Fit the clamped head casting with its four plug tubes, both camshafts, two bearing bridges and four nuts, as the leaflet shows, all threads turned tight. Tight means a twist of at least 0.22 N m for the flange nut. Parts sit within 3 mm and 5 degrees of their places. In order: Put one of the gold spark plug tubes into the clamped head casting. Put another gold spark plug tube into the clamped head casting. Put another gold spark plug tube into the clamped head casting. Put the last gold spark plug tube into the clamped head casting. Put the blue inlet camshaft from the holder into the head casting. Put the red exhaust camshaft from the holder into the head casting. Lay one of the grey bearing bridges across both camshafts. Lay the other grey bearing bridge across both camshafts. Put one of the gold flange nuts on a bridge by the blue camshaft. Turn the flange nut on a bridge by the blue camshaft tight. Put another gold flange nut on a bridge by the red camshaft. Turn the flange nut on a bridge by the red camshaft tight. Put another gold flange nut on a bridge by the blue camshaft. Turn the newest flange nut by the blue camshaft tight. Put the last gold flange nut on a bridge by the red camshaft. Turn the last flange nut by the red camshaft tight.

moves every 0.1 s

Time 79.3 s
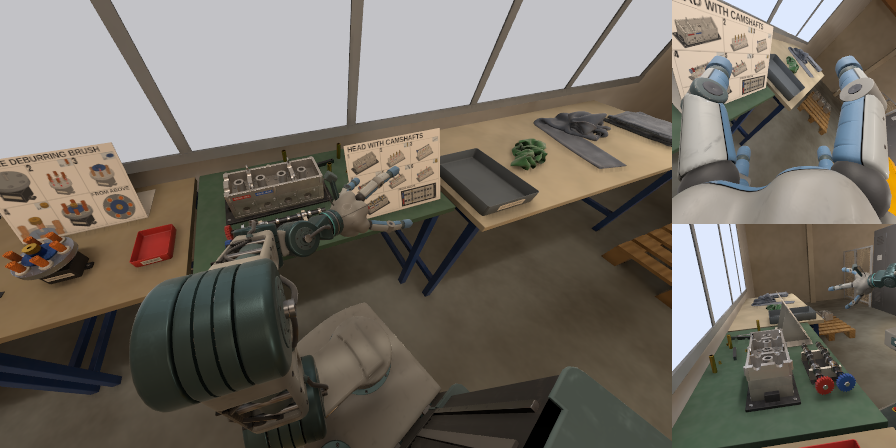C551 R529604353573522565565509424160t500407658i593500658m500593658r407500658e479551260 E462549

hold
R500497500
R500490500e500491499
R500482500e500482500
R500479500e500478501
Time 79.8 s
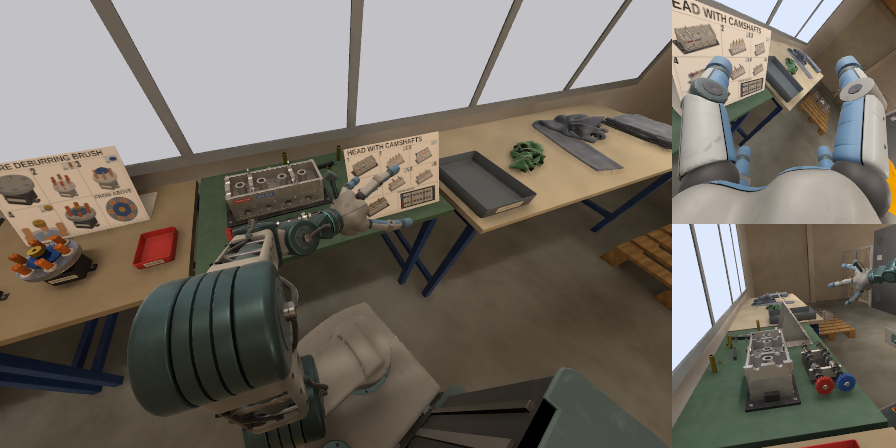C551 R529603353573522565565509424160t500407658i593500658m500593658r407500658e479552259 E462549

R500480500e500479501
R500484500e499482502
Re499490502
hold
R500500500
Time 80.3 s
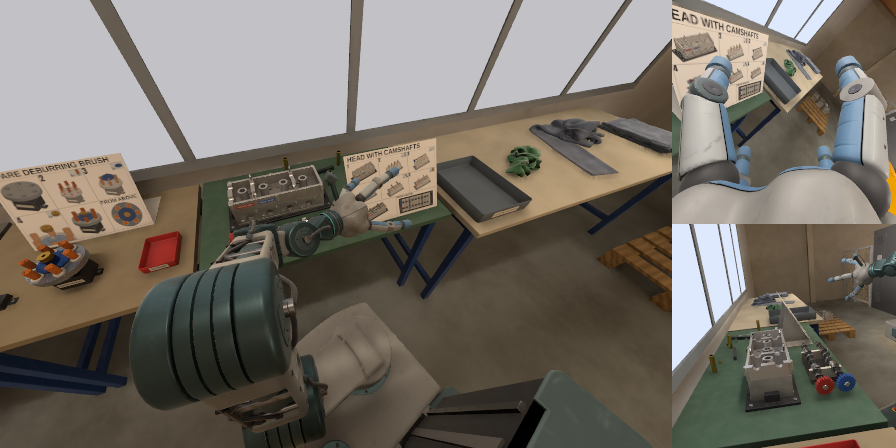C551 R529604353573522565565509424160t500407658i593500658m500593658r407500658e479551260 E462549

hold
hold
hold
B500500496
B500500489
B500500479
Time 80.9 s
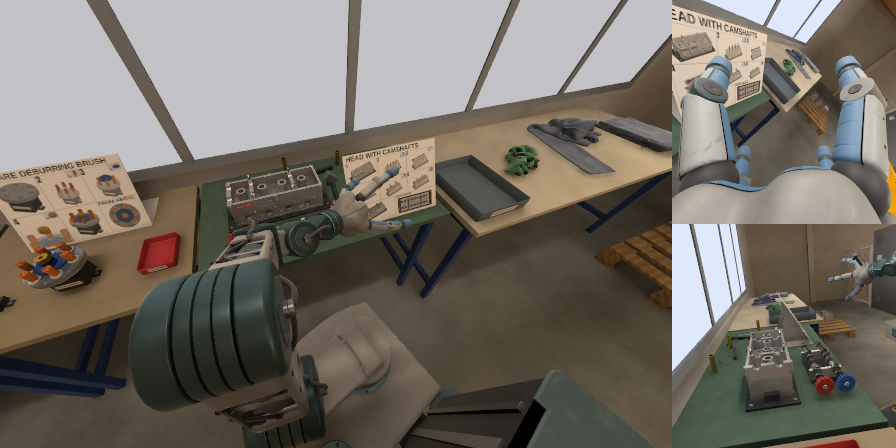C551 R529604353573522565565509424160t500407658i593500658m500593658r407500658e479551260 E462549

B500500470
R501499500 B500500462
B500500455
B500500448
B500500442
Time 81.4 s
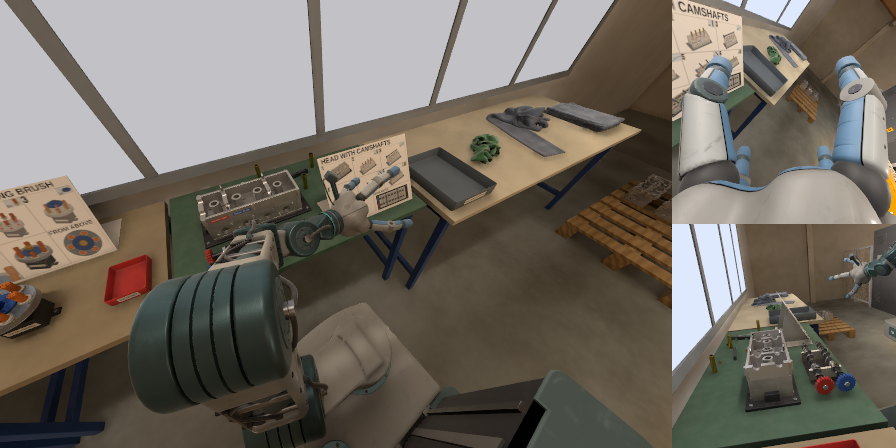C551 R530603353573522565565509424160t500407658i593500658m500593658r407500658e479551259 E462549

B500500437
B500500432
B500500427
R501501501 B500500424
B500500422
